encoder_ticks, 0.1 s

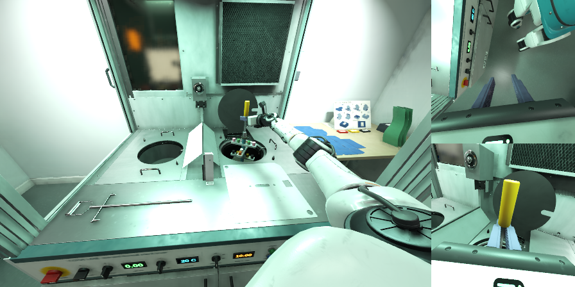R joints 60 61 -36 30 -69 24 -53, 659 -790 1063, 91 -31 -26, -32 -95 0, 12. L joints 131 50 -111 125 -62 85 -37, 342 187 1072, 0 0 -100, -96 28 0, 48. Torso joints 386. Base. Head -43 30. Camera 140 -66 1380, 63 -59 -50, -68 -73 0
2727,2744,1634,2388,1258,2324,1444,12,3536,2612,788,3470,1338,3016,1632,48,386,0,0,2048,1559,2386

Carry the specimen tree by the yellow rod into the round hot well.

2721,2771,1608,2435,1239,2310,1505,0,3538,2623,786,3480,1334,3016,1632,48,387,0,0,2048,1560,2386
